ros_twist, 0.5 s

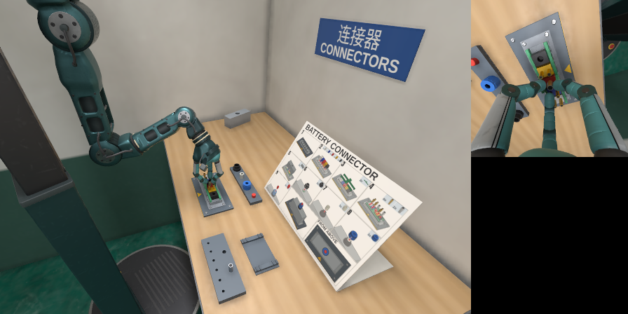R 309 -172 876, 1 1 -100, -28 96 0, 16, tips 0 -16 152, 14 8 152, -15 8 152. Base. Camera -83 -735 1432, 56 60 -56, 72 -69 -2

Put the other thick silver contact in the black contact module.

twist: {linear: {x: -0.016, y: -0.028, z: 0.044}, angular: {x: 0.00, y: 0.00, z: -0.10}}
gripper: {position: 0.017}
thumb: {thumb_x: 0.000, thumb_y: -0.002, thumb_z: 0.000}
index: {index_x: 0.000, index_y: 0.000, index_z: 0.000}
middle: {middle_x: 0.000, middle_y: 0.000, middle_z: 0.000}
cmd_vel: {linear: {x: 0.000, y: 0.000}, angular: {z: 0.000}}
